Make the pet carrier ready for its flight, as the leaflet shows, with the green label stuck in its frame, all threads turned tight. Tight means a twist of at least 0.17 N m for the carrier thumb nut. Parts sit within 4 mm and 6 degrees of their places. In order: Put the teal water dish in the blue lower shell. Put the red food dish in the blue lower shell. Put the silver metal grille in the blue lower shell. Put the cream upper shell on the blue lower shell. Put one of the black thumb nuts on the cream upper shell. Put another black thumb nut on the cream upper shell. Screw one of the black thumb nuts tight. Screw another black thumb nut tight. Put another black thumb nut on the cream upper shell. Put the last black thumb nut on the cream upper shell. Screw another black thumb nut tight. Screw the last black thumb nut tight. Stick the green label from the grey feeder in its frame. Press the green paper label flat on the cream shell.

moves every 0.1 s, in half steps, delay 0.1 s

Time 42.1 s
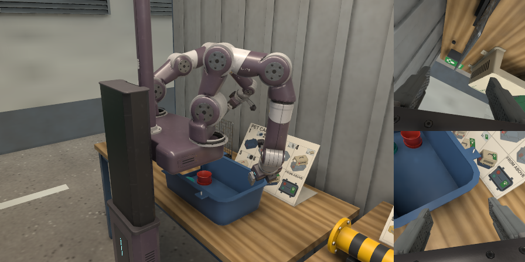C519 R561639505508570571593469520088e551530465 L541611649465567565430528434088e512530587

hold
L500494516502500502500
L502492532503502504460
L494504546507506511460
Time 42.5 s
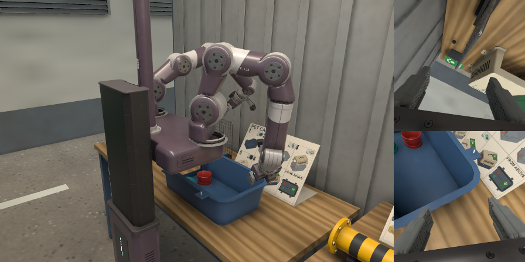C519 R560639505508570571593469520088e551530465 L541611652465566566430527434084e513531589

L485518553508510519472
L472528545501510522500
L462532531491510521500
L460534517482506518500
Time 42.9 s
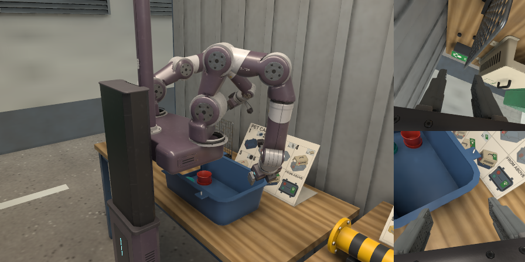C519 R561639505508570571593469520088e551530465 L537615661460560569423518439040e513539594

L467534508476504513500
L477530505481502510500
L483526504485500506500
L492512503
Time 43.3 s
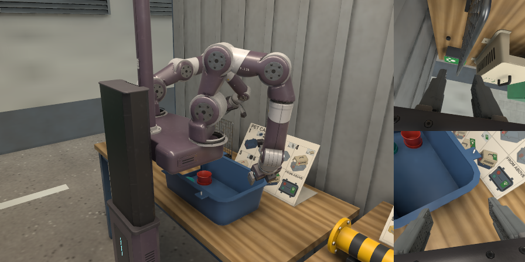C519 R560639505508570571593469520088e551530465 L531623663455566561420501440040e512543598

hold
L498498498
hold
L498500500
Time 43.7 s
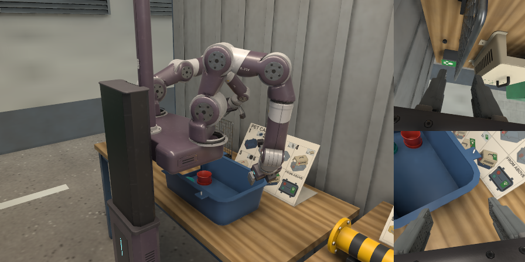C519 R560639505508570571593469520088e551530465 L531624664455567559420500440040e512543598

L496512503
L495524507
L495530511
L493530511
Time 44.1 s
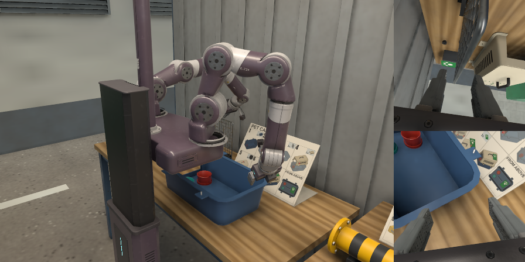C519 R560639505508570571593469520088e551530465 L530627665455567559420500440040e512547600

L491528509
L491524509
L491518507
L493512505500500498460
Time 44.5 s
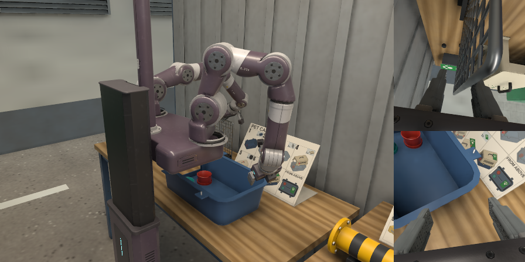C519 R560639505508570571593469520088e551530465 L529633667455567559420500440040e512552601

L496508501
L496504500
hold
hold
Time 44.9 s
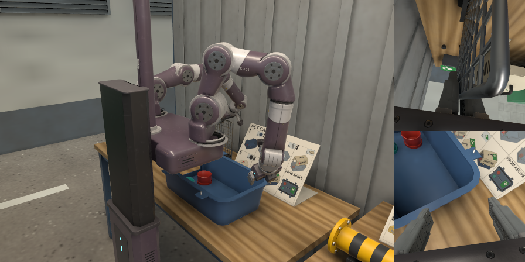C519 R560639505508570571593469520088e551530465 L529635668456567560420501440010e512552602

L498502500
hold
L498500500
L496484500
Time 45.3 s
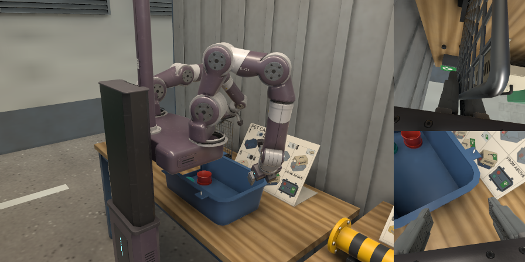C519 R560639505508570571593469520088e551530465 L529635668456567560420500440010e512552602

L496464500
L498444500
L498436498
L498432498
